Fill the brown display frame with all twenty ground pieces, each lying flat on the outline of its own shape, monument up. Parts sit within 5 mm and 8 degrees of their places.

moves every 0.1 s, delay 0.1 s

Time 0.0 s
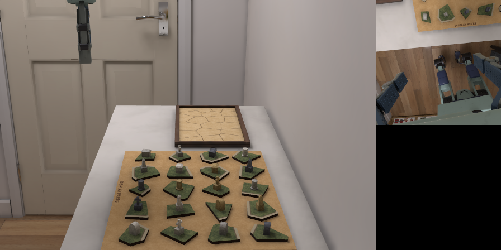C522 R440572530499600500518500402138e363473499

hold
B501502500
B503506500
B505511500
B508517500
B510522500
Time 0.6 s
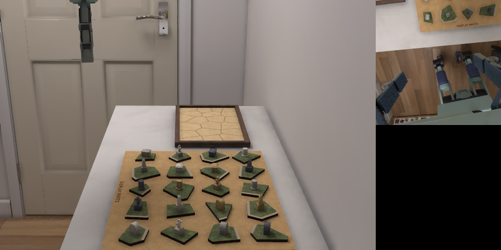C522 R441572534499600500518500402138e365473503

B512526500
B514530500
B516533499
B516535499
B516536500
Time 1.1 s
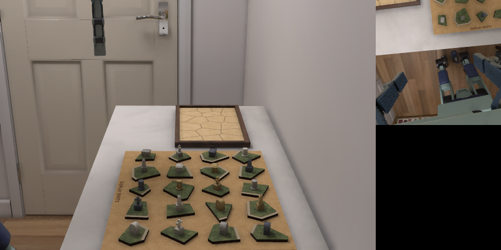C522 R446572552499600500517500402138e369473521

B517537500
B517535500
B516533500
B514531500
B513529499
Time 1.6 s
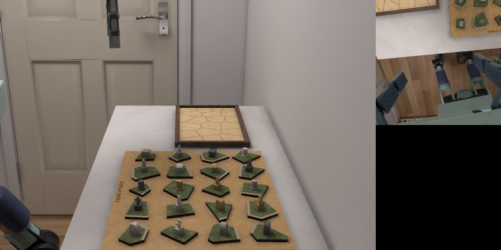C522 R451572572499600500517500402138e375473541

B511524499
B509519500
B507514500
B504509500
B502504500
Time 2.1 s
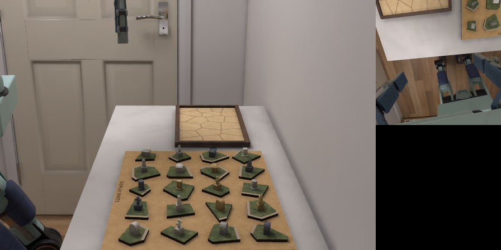C522 R454572582499600499517500402138e377473550

hold
hold
hold
hold
R507503502500504501500
R516508504500510503500
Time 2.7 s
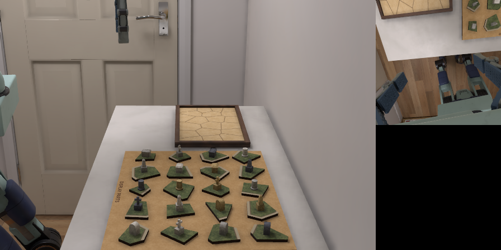C522 R454572582499600500517500401138e379473552

R530515508500519506500
R542521510500527508500
R552526513502533509500
R556528513503536510500
R558529513505538510500
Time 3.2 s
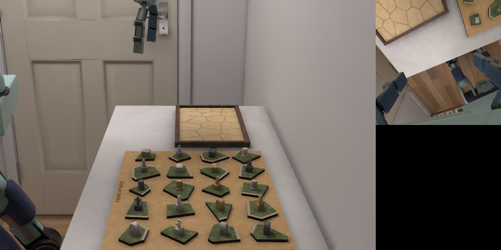C522 R475582588486599504471500404138e409483564

R558529513506538509500
R558529513508539507500
R557529512509538506500
R552526511509535505500
R546523510509532503500
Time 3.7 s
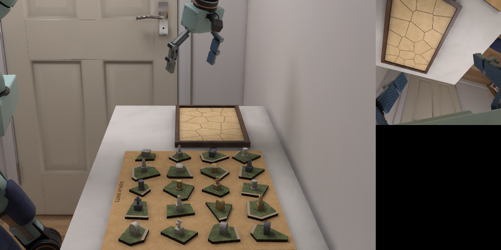C522 R505597594480594527416499445138e437507565

R533516508507523501500
R521509505505515500500
R510503503
R503500501501502499500
hold
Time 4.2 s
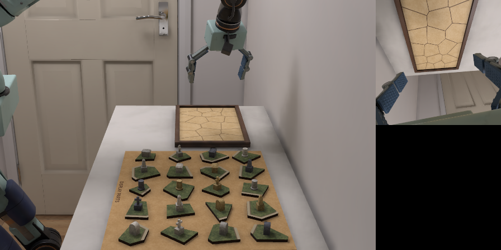C522 R518604597488591540404499473138e443513563

hold
R499498492
R498495483500501500500
R497491467500503500500
R496487455500504500500
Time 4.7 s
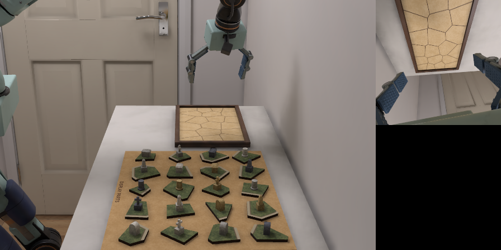C522 R517602592489591541403500474138e441510560

R495484444500505500500
R494482438500505500500
R494482437500505500500
R494483437500505500500
R494483437500505501500
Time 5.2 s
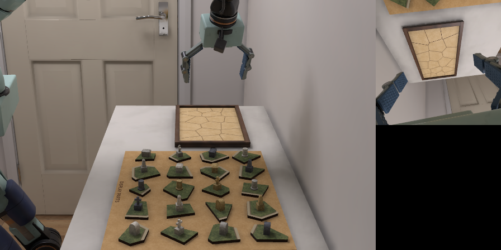C522 R514593561494591542401501484138e436502546

R494482437500505501500
R494482437500505500500
R494482437500505500500
R494482437500505500500
R495484438500505501500
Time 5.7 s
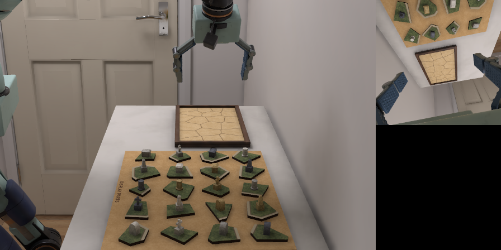C522 R511583527498590543400501494138e434502531

R495484441500505501500
R495486448500505500500
R496490463
R497494478500502500500
R500497492
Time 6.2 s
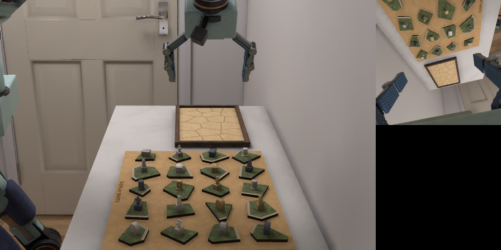C522 R508576500501590543400500501138e435508519

R500499498
hold
hold
R500504497499495500460
R499509492498488500460
R497517485496477499460
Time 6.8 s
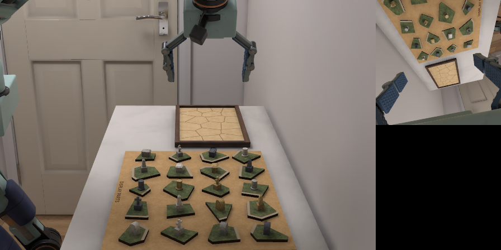C522 R508577498499591542400500497137e436511517

R495523480494468498460
R494527476493461497460
R494530474493457497460
R493531473493456495460
R492530474494456494460
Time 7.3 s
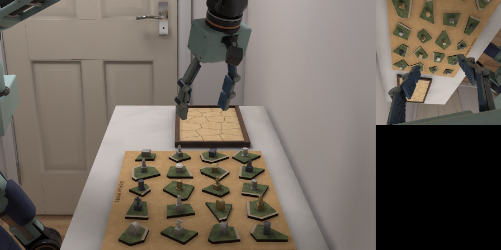C522 R505588488481594527419501442079e443523513

R491529473494456493460
R491530472495456492473e494481511
R491529472497455492500
R490529472498455491500
R490530472500456491500
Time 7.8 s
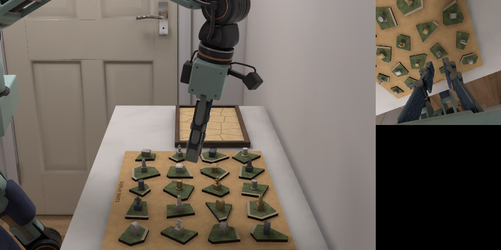C522 R500607471483599501497501400023e439515516

R490529471501456492500
R491528472502458493500
R492524475502463494500
R494518482502473496500
R496511489502484497500
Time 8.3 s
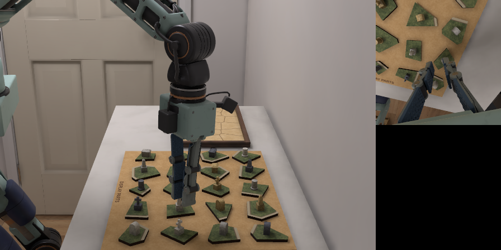C522 R494622457497600498566500425023e432514505

R498505495501493498500
hold
hold
R499503499500497500500
R498507497501495500500
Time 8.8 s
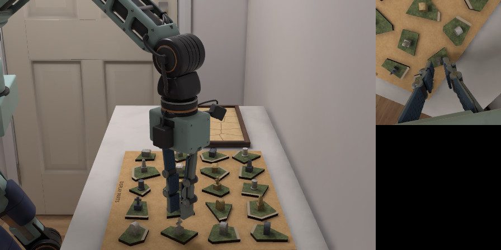C522 R494624455500600499574500432023e431515503

R498514497
R500519499
R501518500
R500514500
R500508500500500500500
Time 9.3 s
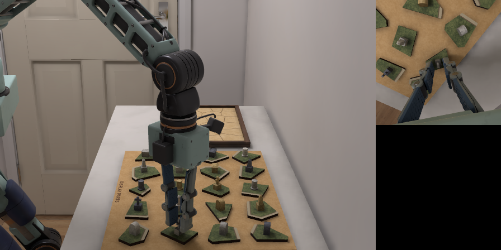C522 R493631454499600500576501435023e432519501

hold
hold
hold
R500500500500500500486
hold
hold
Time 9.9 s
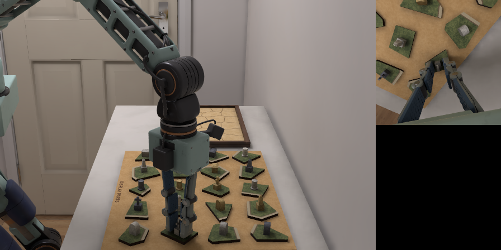C522 R493633454499600500576501435018e433520500

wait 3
R500500500500500500497
R500500500500500500497
R500500500500500500497
R500500500500500500497
R500500500500500500497
R500500500500500500497
R500500500500500500497
R500500500500500500497
R500500500500500500497
R500500500500500500497
R500494502500501500497
R500485505500502500497
R500475514500505500497
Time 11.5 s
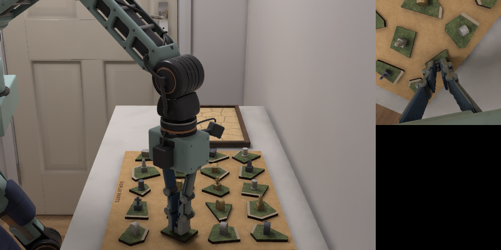C522 R493630455499600500575501434012e432518501

R500469528500511500497
R501473544500517500500
R501486557500522501497
R502497565501525501497
R502500567501526501497
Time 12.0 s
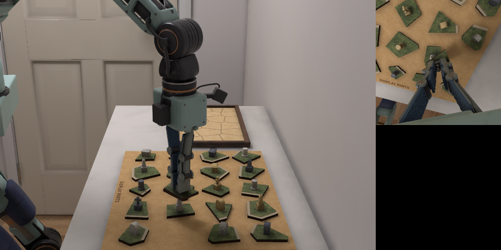C522 R494620479500600500550500413012e430503518

R501500567501527501497
R501500567501527500497
R501500566501526500497
R501500567500526501500
R502500567500527501497
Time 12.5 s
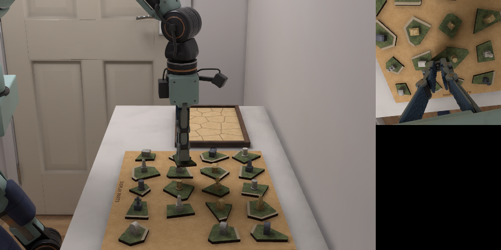C522 R495620516500600500502500400012e430496540

R502500566501527500497
R501500567501526500497
R501500567501526500500
R501500567501527501497
R501500567500527501500e495505543
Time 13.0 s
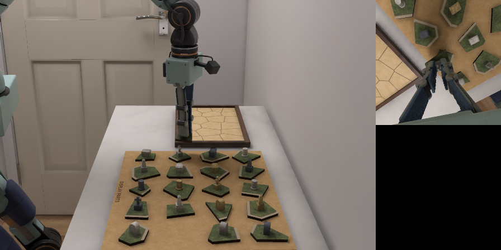C522 R496620551500600500454500411012e428495560

R501501567500527500497
R501501568500527500497
R501500566500527500500
R501500565500526500497
R501500566501526500500
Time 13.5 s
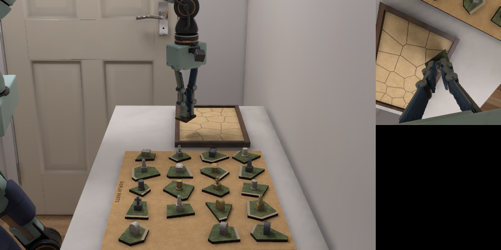C522 R497620584500600499420499440012e425499578

R500500567501526500497
R500500567500527500497
R501500567500527500497
R501505562500525500497
R501513554500522500500
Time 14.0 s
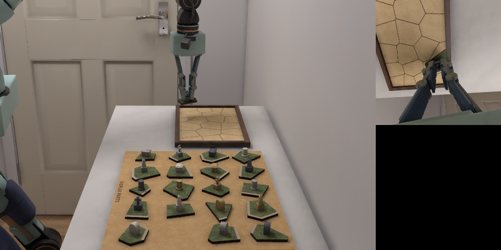C522 R497621623499600498401499489012e422513601

R501520540501517500500
R501523525501510500500
R500518512501505499500
R500509504
hold
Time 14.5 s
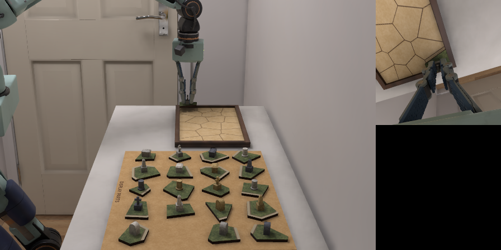C522 R498630635500600499400500507012e424523607

hold
hold
hold
R501501497
R502502496
R502502497
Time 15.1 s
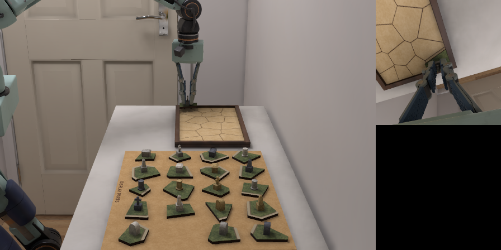C522 R498630634500600499400500506012e424523607

R501502499500501500497
R500503500500501500497
R500504500500500500497
R499503501500499500497
R499503501500500500497
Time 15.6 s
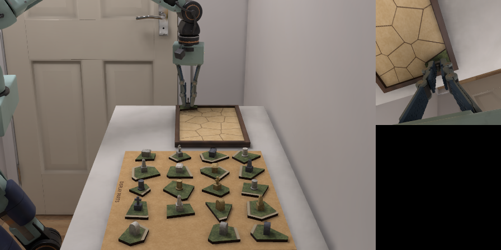C522 R498632634499600499400500507012e425524607

R499503500500500500497
R499503500500500500497
R500501500500500500497
R500501500
hold
R500501500500500500497
R500501500500500500508
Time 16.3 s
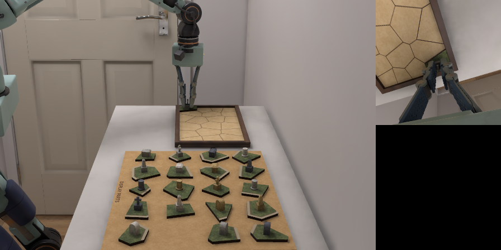C522 R498632634499600499400500507012e425524607

hold
hold
hold
R500499500
hold
R500497500
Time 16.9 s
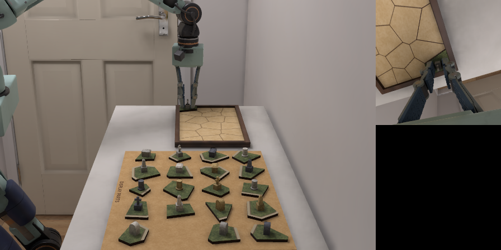C522 R498633634499600499400500507020e425524607

R500490500
R500481498
R499472490500497500500
R497470479500494500500
R494480463500491500500
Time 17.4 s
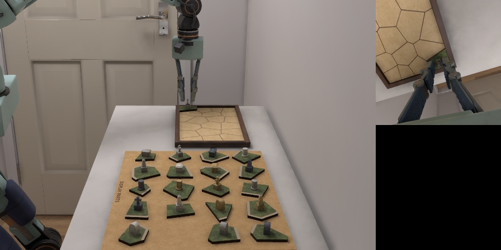C522 R498625633500600499400500505020e423519605

R492493449500487500500
R491499441500485500500e496473476
R491500437500484500500e497475474
R490500434499483500500
R490500434499483500500
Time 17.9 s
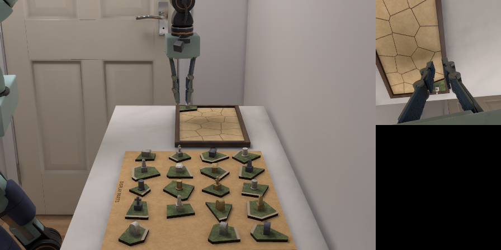C522 R493620602501600500402500478020e419501590

R491500435499483500500
R491500435499483500500
R490500435500483501500
R490499436500483501500
R491500435499483500500
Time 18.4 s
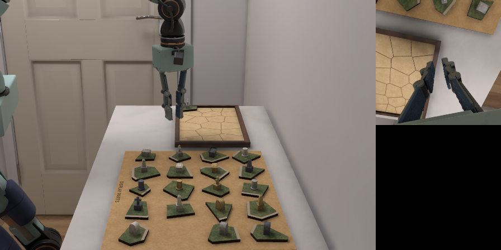C522 R487620567500600500414500449020e420492571

R491500435499483500500
R490500436499483501500
R491500436499483500500
R490500435499483500500
R490500435500483500500
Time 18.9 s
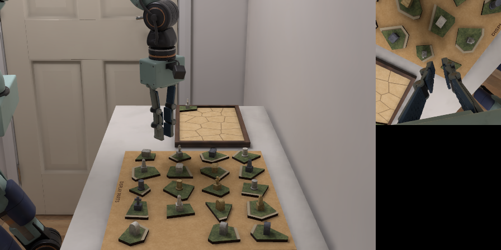C522 R482620536500600500432500426020e421490556

R490500436500484500500
R490500436499484501500
R490500436499483501500
R490500435499483500500
R491501440499484500500
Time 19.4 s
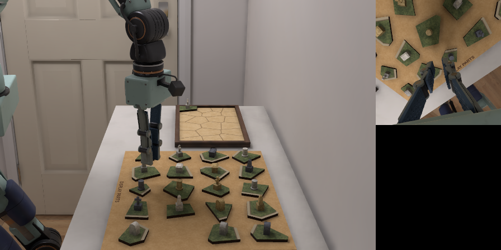C522 R476620501499600500458500409020e423491537

R492503448499486500500
R494508463499490500500
R496510477499494500500
R499507490
hold
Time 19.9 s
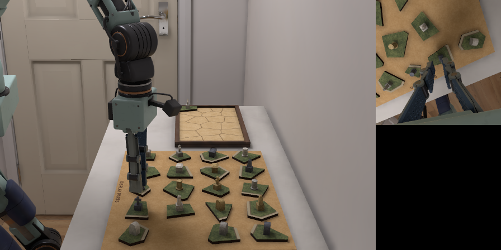C522 R472623477499600500479500402020e424496522

R500500500
hold
R500501500500500500504
R500509500500498500500
R499517500501497500500
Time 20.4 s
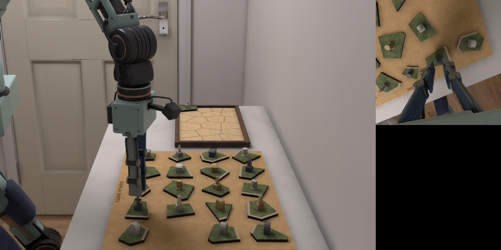C522 R472625476499600500481499402024e425497521

R499521500
R500520499
R500513500
hold
hold
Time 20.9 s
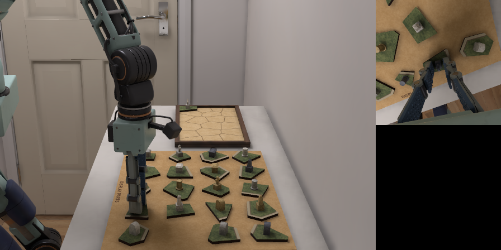C522 R472633476499600501482500402024e428500518

hold
R501500500500500500485
hold
R500500500
hold
hold
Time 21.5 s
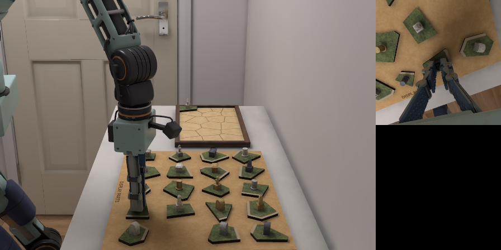C522 R472633476499600500482500402012e428500518

hold
R500500500500500500497
R500500500500500500497
R500500500500500500497
R500500500500500500497
R500500500500500500497
R500500500500500500497
R500500500500500500497
R500500500500500500497
R500500500500500500497
R500500500500500500497
R500498501500500500497
R501490503500499500497
R502480507500496500497
R505472519500490500497
R509469533500483500500
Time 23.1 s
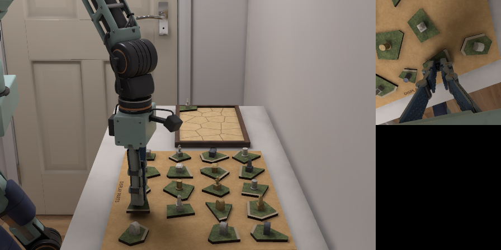C522 R472629477499600500485500401012e426498520

R515478547499476500500
R517492556500471501500
R519500562500469501500e503496524
R519500563500468501500
R518500562500469500500
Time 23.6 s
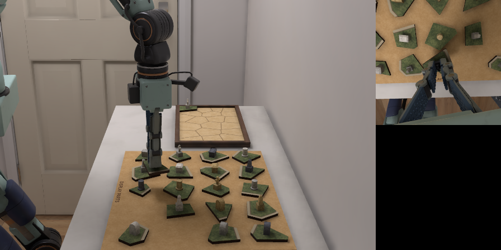C522 R480620503499600500530500405012e422491532

R519500561501469500500
R519500562501468500500
R519500562501468500497
R518500562500468500500
R518500563500468500497
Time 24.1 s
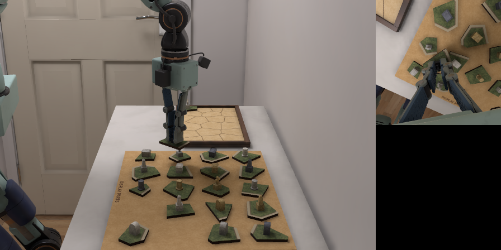C522 R491620539499600499582501443012e426493545

R518500562501469500497
R518501557501471500497
R515508547501476500497
R510517535501482499497
R505522519501490499500
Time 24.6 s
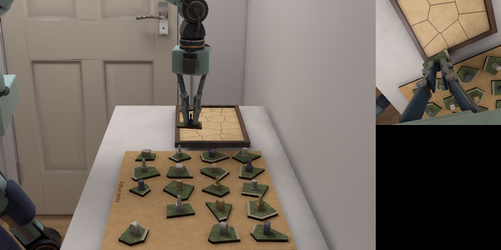C522 R500622569498600498600502491012e434500553

R502521507500496499500
R501513502500499500497
R500505501500500500497
R500500500501500500497
hold
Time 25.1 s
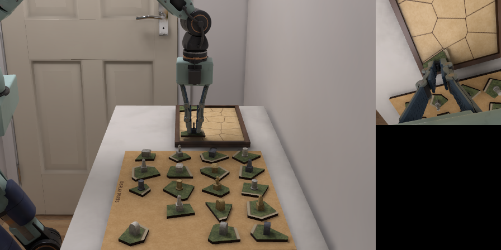C522 R501629572499600498600501498012e437503554

R500500499500501500497
R500500500500501500497
R500500500500500500497
R500500500500500500497
R499502500500500500497
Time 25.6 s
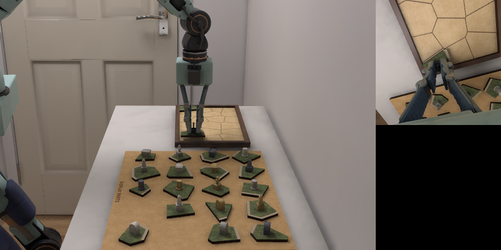C522 R501629572499600499600501498012e437503554

R497504500500500500497
R498504500
R499503500500500500497
R500503500500500500497
R499504499500500500497
